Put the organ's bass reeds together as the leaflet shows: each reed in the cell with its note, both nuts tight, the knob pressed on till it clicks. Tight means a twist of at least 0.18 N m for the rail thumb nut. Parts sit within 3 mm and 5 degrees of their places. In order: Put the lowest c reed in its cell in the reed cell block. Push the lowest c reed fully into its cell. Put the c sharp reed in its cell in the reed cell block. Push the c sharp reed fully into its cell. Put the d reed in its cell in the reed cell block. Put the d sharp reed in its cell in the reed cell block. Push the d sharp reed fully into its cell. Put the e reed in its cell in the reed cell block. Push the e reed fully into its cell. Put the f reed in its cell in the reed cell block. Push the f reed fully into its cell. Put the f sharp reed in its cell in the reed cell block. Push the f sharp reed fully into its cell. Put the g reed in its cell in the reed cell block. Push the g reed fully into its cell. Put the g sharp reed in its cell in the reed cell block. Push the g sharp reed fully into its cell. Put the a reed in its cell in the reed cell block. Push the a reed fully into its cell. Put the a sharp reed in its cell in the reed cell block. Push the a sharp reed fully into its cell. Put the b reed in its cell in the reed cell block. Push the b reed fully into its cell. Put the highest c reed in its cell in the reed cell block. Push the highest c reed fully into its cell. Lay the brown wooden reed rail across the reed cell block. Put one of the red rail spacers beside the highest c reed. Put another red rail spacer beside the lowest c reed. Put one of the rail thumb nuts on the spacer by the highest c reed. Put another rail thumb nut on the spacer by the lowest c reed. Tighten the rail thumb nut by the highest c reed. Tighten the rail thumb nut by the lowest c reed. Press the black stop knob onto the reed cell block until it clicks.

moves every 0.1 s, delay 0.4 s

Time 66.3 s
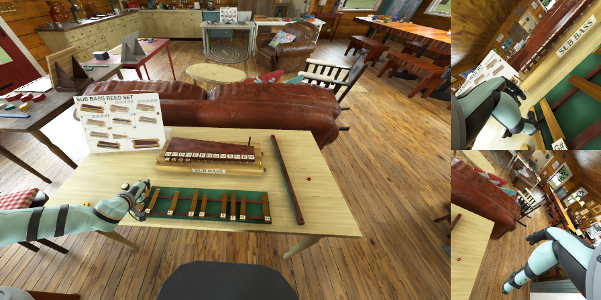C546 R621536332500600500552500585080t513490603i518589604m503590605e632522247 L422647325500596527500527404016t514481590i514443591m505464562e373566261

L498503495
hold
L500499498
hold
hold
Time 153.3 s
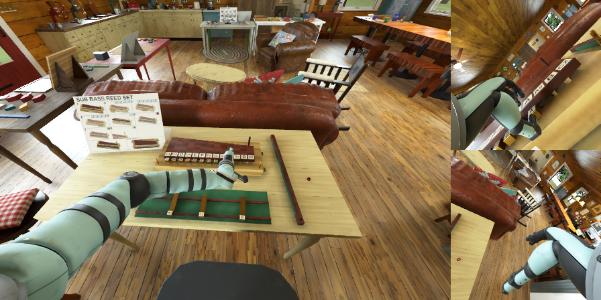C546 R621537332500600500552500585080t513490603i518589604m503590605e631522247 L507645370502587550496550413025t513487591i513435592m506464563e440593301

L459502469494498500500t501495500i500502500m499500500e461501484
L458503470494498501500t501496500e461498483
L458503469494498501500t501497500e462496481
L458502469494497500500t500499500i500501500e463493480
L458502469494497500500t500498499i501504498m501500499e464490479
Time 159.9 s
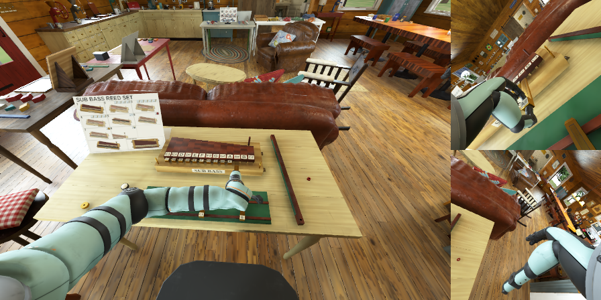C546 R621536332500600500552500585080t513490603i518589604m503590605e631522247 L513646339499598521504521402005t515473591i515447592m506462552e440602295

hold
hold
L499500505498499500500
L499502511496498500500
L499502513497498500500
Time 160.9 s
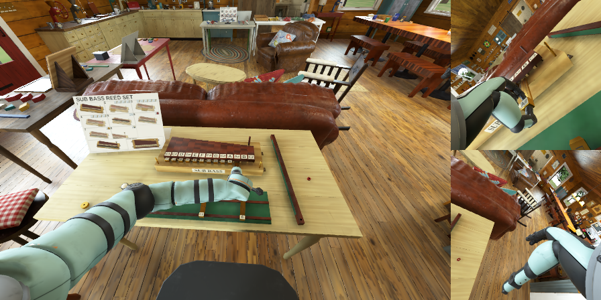C546 R621536332500600500552500585080t513490603i518589604m503590605e631522247 L514650346499598518506518402005t515473591i515448592m506462552e443600297

L500498515t500498499i500501499e507493504
L499498504t500501500i500499500e503497502
L499498500t500502500i500499500
L499498499t500502500i500498500
Lt500503500i500498500
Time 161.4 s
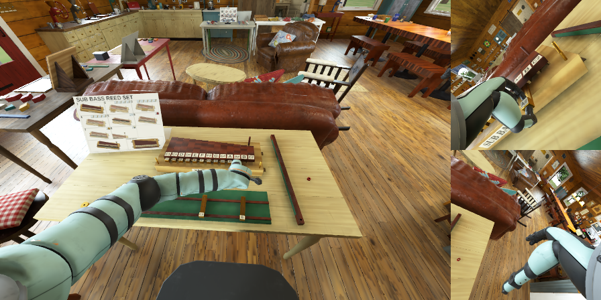C546 R621536332500600500552500585080t513490603i518589604m503590605e631522247 L514650357498598518506518402005t515473591i515447592m506462552e447595300

Lt500506500i500495500m500500502
Lt499510501i499490500m500501505
Lt499510501i499490500m500502506
Lt499508501m500501506
Lt499504499m500500505
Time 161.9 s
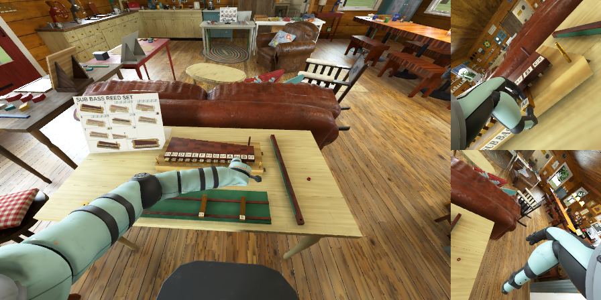C546 R621536332500600500552500585080t513490603i518589604m503590605e631522247 L514650359499598518506518402009t515475591i515445592m506462552e448594301

Li499499500
L499498499501500500500
L499497499504501500500
L499496499508502500500
L499495500510503500500m500500501
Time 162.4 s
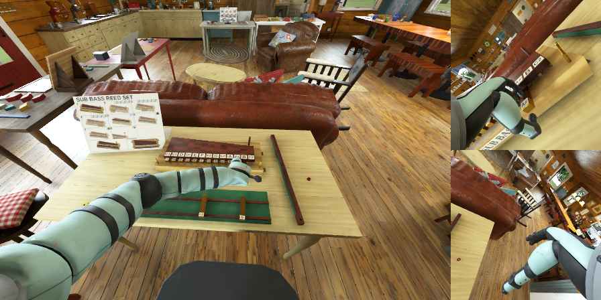C546 R621536332500600500552500585080t513490603i518589604m503590605e631522247 L514650359499598518506518402025t514487591i514434592m506464560e448594301

L500494500511504499500
L500494500512504499500
L500494500512504500500
L500495502511503500500
L500495505510503500500
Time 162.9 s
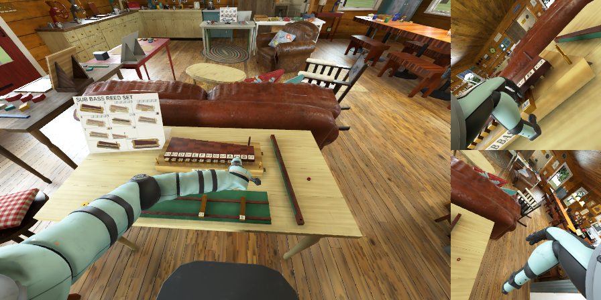C546 R621536332500600500552500585080t513490603i518589604m503590605e631522247 L514649359499596528503528404026t513487590i513434592m506464562e446595300

L500496512507502500500e504494505
L500498519e509490507
L500498521
L500497519
L499498514
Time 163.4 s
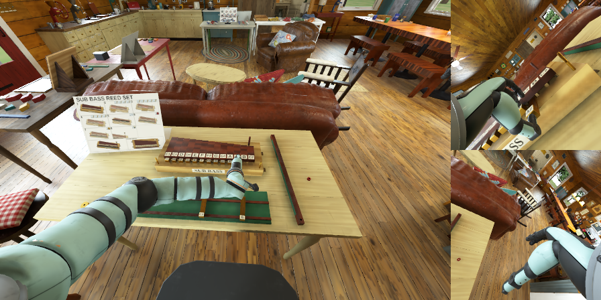C546 R621536332500600500552500585080t513490603i518589604m503590605e631522247 L515646362502588548497548412026t513487590i513434592m506464562e445596299

L499498508
L499498503
hold
Lt500499500
hold
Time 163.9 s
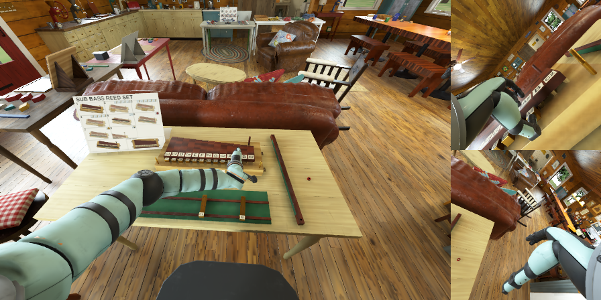C546 R621536332500600500552500585080t513490603i518589604m503590605e631522247 L515646372502587550496550413026t513487590i513434592m506464562e449592302

L499498499t500498500
L498496489
L498494475e487505497
L498494462498500500500e484509495
L499494453496500500500t500498500i500503500e484514491
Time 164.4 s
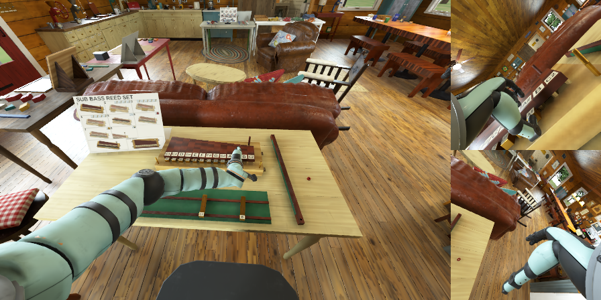C546 R621536332500600500552500585080t513490603i518589604m503590605e631522247 L516646373502587550496550413027t513488591i513434592m506464562e450592302

L501497450494500500500t501496500i501505500e489517488
L502501450492500501500i501505500e494518486
L503503450491500501500i501505500e497519484
L503503451491500501500e499520482
L503503451491500501500t500498500e502521480
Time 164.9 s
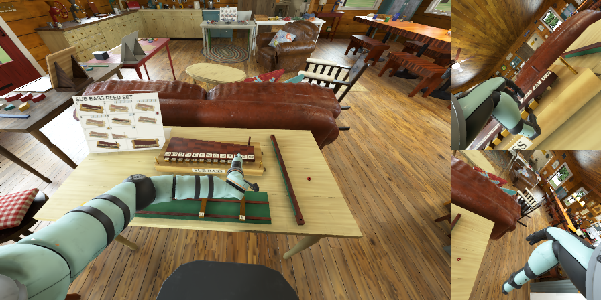C546 R621536332500600500552500585080t513490603i518589604m503590605e631522246 L515644357502588547496547412024t513486591i513434592m506464563e443596299

L503504450491500501500e503521477
L502506451492500500500t500501499i500501499e504521475
L501508454493500500500t500499499i500503499m500500499e503520475
L498509466495500501500t500501500i500501500m499500500e502515481
L498508478t500498500i500502500m500500499e500509488
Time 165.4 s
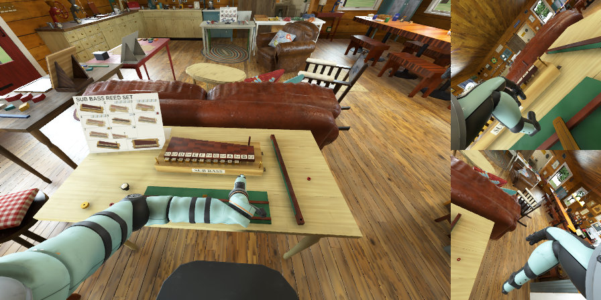C546 R621536332500600500552500585080t513490603i518589604m503590605e631522247 L517645330502595532495532406017t514482591i514441592m506464563e440607290

L498506488499500500500i500498500m500500501e500504494
L498503495t500499500
L498501498
hold
hold
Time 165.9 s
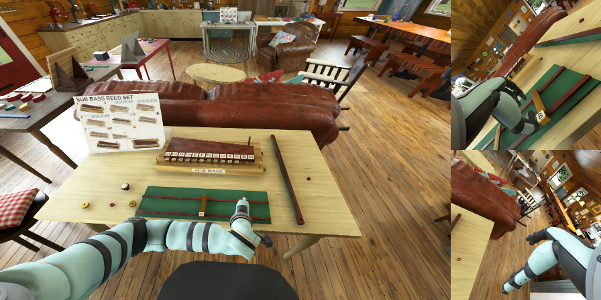C546 R621536332500600500552500585080t513490603i518589604m503590605e631522247 L518650310501597522495522403015t514481590i514443591m505464562e441616279

L499498499
L499499499
L500506498500499500500m500500499
L500514497500498500500
L500517498
L499515499500499500500
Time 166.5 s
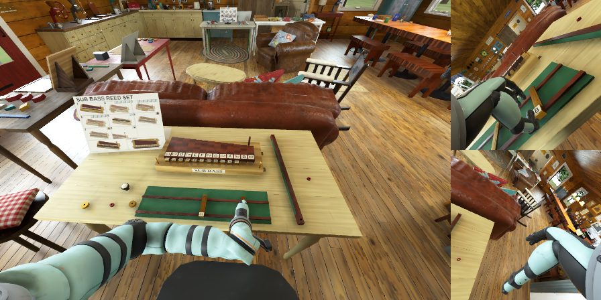C546 R621536332500600500552500585080t513490603i518589604m503590605e631522247 L518652309501598522495522403015t514480590i514441591m505464563e441616278

L499509499
hold
hold
Lt500498500i500502500
Lt500495500i500504500
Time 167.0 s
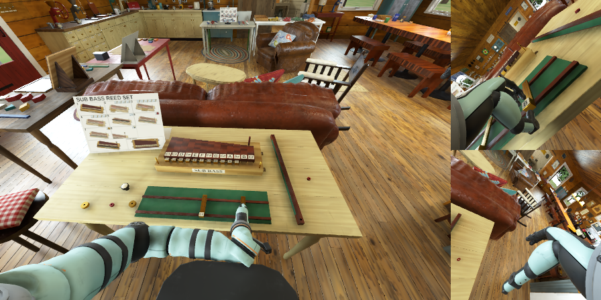C546 R621536332500600500552500585080t513490603i518589604m503590605e631522247 L518659308500598522497522402015t514480590i514441591m505464562e442617277

Li500504500
Lt501497500i501504500
Lt501498500i501504500
Li500502500
Lt500498500i499499500
Lt500497500
Lt500502500i500501500
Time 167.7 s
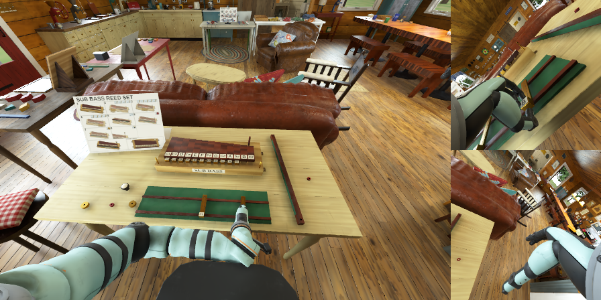C546 R621536332500600500552500585080t513490603i518589604m503590605e631522247 L518660308500598522497522402009t514476590i515445591m505464562e442617277

Lt500500499i501504499
Lt500498498i501506498m500500498
Lt500495498i501506498m500500497
hold
Lt501494498i501505498m500500497
hold
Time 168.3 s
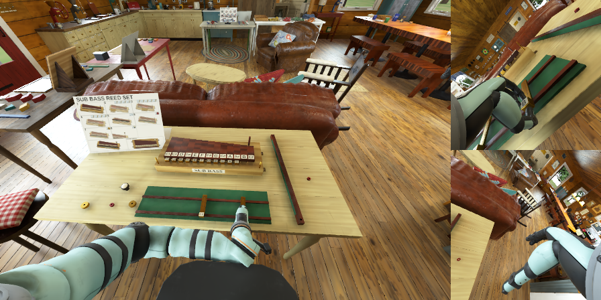C546 R621536332500600500552500585080t513490603i518589604m503590605e631522247 L518660308500598522497522402006t515475590i515447591m505464562e442617277

Li501505498m500500497
hold
L499497499
L499489499m500500497e500498503
L499478500e500498503
L501468507e503498504
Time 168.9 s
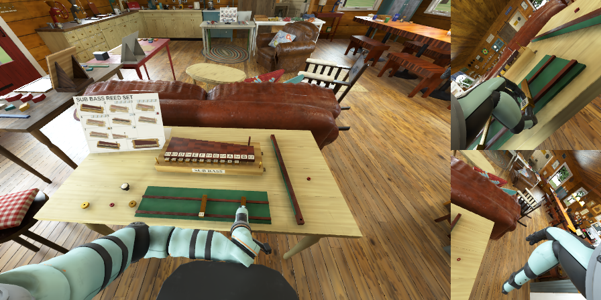C546 R621536332500600500552500585080t513490603i518589604m503590605e631522247 L518660308500598522497522402005t515474590i515449591m506464557e442617277

L502463516501499500500e506496507
L503472529501498500500t501493498i501506498m500499499e508489515
L505486540500497500500e509483522
L506494546500497500500e510480525
L505498546501497500500e510480523
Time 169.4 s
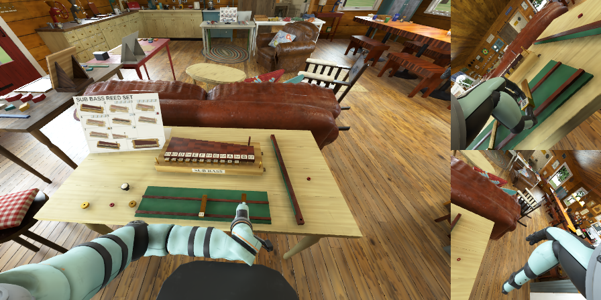C546 R621536332500600500552500585080t513490603i518589604m503590605e631522247 L518652309501598521497521402005t515474590i515449591m506464554e442617278

L504501539501498499500e509482519
L503503530501499499500e508485514
L501505521e506490510
L500506514e504493506
L499504508
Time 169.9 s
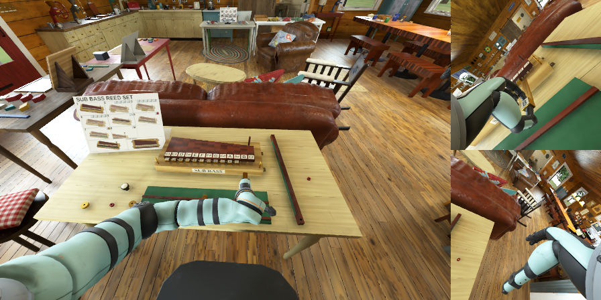C546 R621536332500600500552500585080t513490603i518589604m503590605e631522247 L521644328499598521502521402005t515474591i516449592m506463553e447608289

L499501504
hold
L499499499
hold
hold
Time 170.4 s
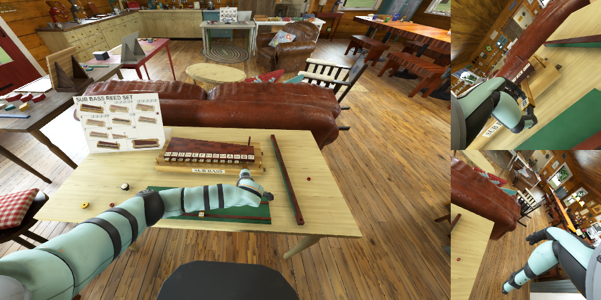C546 R621536332500600500552500585080t513490603i518589604m503590605e631522247 L522648342499598522503522403005t515474591i516449592m506463553e450603293

L499500505499499500500
L499501510498499500500
L499500511
L500499512499500500500
L500499514500500500500
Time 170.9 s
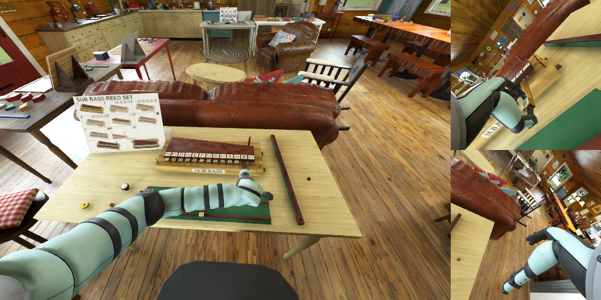C546 R621536332500600500552500585080t513490603i518589604m503590605e631522247 L522649343499598522503522402005t515474591i516449592m506463553e450603294

L500499516
L499498523502500500500t501490495
L498498530t501487493e509486510
L497499528t501488493i499495501m500500502e507487509
L500503506499500500500t501484492i499496502m500501506 B500500500
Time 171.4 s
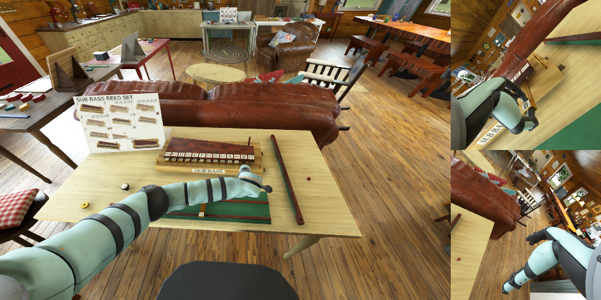C546 R621536332500600500552500585080t513490603i518589604m503590605e631522247 L523650350499598519504519402008t515479593i516453590m506463553e452600296

L500504504t502483493i499495502m500500507
Lt501485493m500499506
Lt502483492m500500505
Lt503479490
Lt503477489
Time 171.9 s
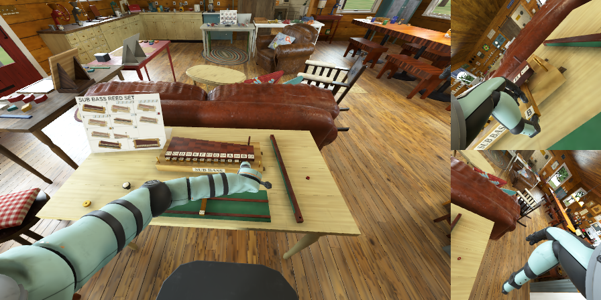C546 R621536333500600501552500585080t513490603i518589604m503590605e631522250 L524650354500598519502519402016t513486596i516451591m506463556e455598300

L497499507t503477489
L497499507
L497499507t502478490
Lt502478491
L498498506t503479492
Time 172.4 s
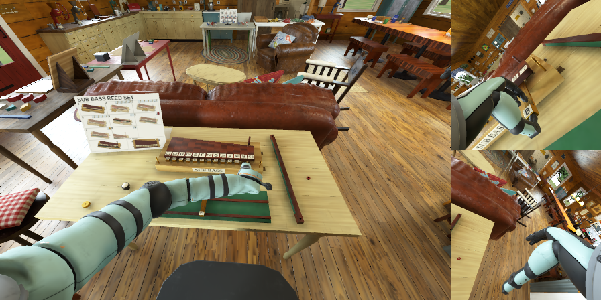C546 R621536333500600501552500585080t513490603i518589604m503590605e631522249 L524651353500598519502519402017t513485594i515449591m506464562e454598299

L498498505
L498498505t504479493
L498498505t503480493
L498498504
Lt501493496i500504500
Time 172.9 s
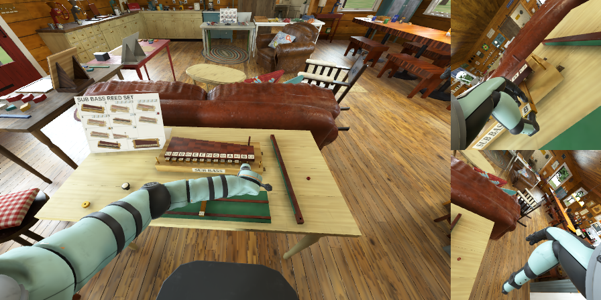C546 R621536333500600500552500585080t513490603i518589604m503590605e631522249 L524651352500598519502519402014t513482593i515449591m506464562e454599298

Lt501496497i500505500
Lt501497497
Li501505500
Li501505500
Lt500495497i500500499
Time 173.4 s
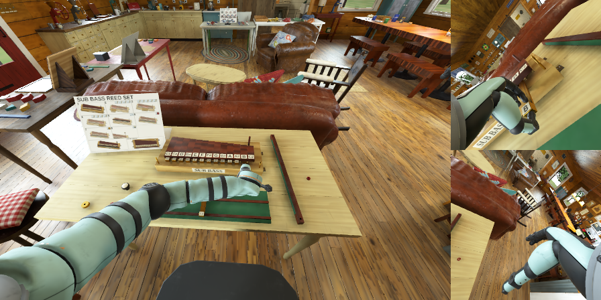C546 R621536332500600500552500585080t513490603i518589604m503590605e631522248 L523651351499598519503519402012t513481593i515450592m506464562e453599297

Lt500492496i500501498m500500499
Lt501490495i501502497m500500497
Lt501489495i501504498
Lm500500497
Lm500500497
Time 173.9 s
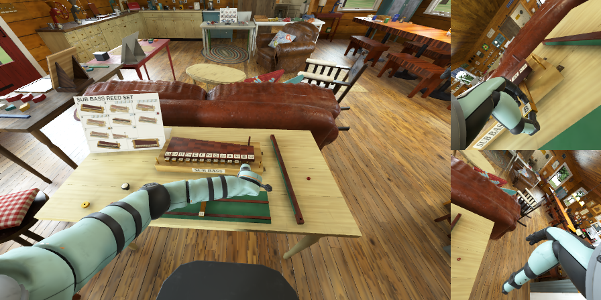C546 R621536332500600500552500585080t513490603i518589604m503590605e631522248 L523651351499598519503519402010t514482593i516456591m506464563e453599297

L498498503
L498497502m500500497
L499497501
L499497500m500500497
hold
L498498500
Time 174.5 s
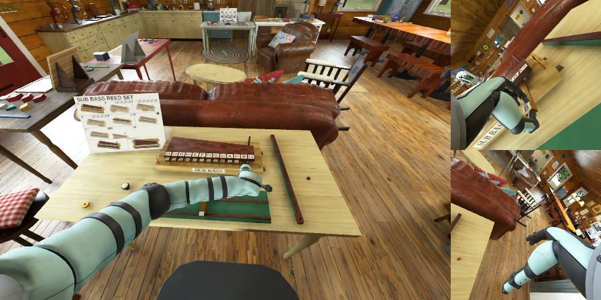C546 R621536332500600500552500585080t513490603i518589604m503590605e631522248 L523651351499598519502519402008t514480594i517456591m506463558e453599297

Lt500493495i500505497m500499498
hold
hold
L498497497
L498497494499500500500
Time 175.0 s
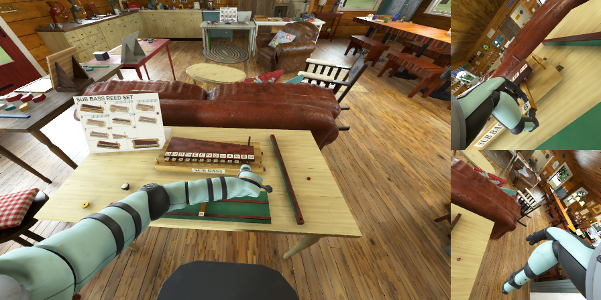C546 R621536332500600500552500585080t513490603i518589604m503590605e631522247 L523650350499598519503519402007t515478593i516454591m506463554e453600296

L498496494496500500500
L497495496494500501500t500496497
L498495497494500501500
L498495497494500501500
L498495498496500501500
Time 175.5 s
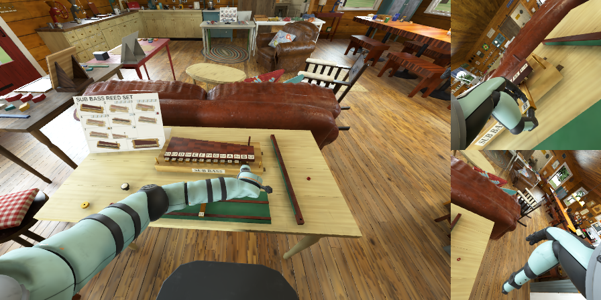C546 R621536332500600500552500585080t513490603i518589604m503590605e631522247 L523650348499598519503519402007t514477592i515453592m506462553e452600295

L498497499498500500500
L499498499499500500500
hold
Li502508495
hold
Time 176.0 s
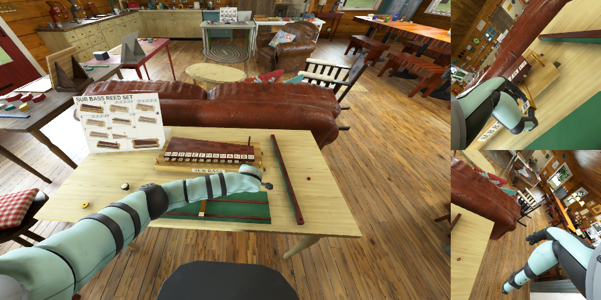C546 R621536332500600500552500585080t513490603i518589604m503590605e631522247 L522648347498600508502508400007t514477592i515453592m506462553e452600296

hold
L500498500500501500500
L500498502500502500500
L500498504
L500499506501501500500
